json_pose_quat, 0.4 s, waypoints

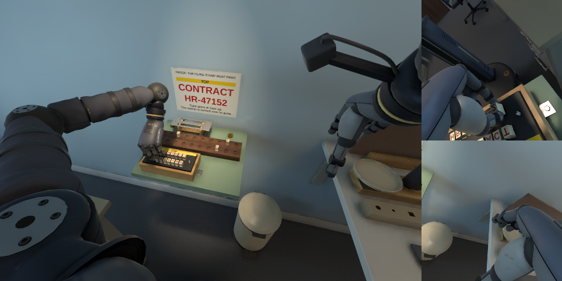R 424 -38 1128, 0 0 -100, 100 0 0, 96, tips 15 -12 123, 21 106 124, 4 106 125, -13 107 122, -28 104 102. L 369 448 879, 0 0 -100, 95 32 0, 2, tips 15 -34 125, 16 -59 126, 6 -44 67, -10 -41 60, -21 -40 54. Camera 121 43 1351, 62 38 -69, 52 -85 0
{"right": {"position": [0.424, -0.038, 1.128], "rotation": [0.000, 0.707, 0.707, 0.000], "gripper": 0.096, "thumb": [0.015, -0.012, 0.123], "index": [0.021, 0.106, 0.124], "middle": [0.004, 0.106, 0.125], "ring": [-0.013, 0.107, 0.122], "little": [-0.028, 0.104, 0.102]}, "left": {"position": [0.369, 0.448, 0.879], "rotation": [0.001, -0.582, -0.813, 0.001], "gripper": 0.002, "thumb": [0.015, -0.034, 0.125], "index": [0.016, -0.059, 0.126], "middle": [0.006, -0.044, 0.067], "ring": [-0.010, -0.041, 0.060], "little": [-0.021, -0.040, 0.054]}}

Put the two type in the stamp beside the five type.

{"left": {"position": [0.370, 0.449, 0.874], "gripper": 0.000, "thumb": [0.015, -0.042, 0.123], "index": [0.017, -0.051, 0.124], "middle": [0.006, -0.043, 0.068], "little": [-0.021, -0.040, 0.055]}}
